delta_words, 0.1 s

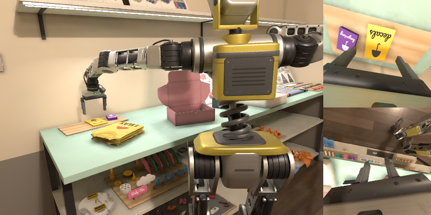R 523 140 1060, 0 100 0, -50 0 -86, 41. L -395 303 1208, -7 99 8, -78 0 -63, 110. Base. Camera 387, -1 24 97, 100 4 0

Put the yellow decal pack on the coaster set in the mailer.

R right 0 L down 36 away 2 B500500500
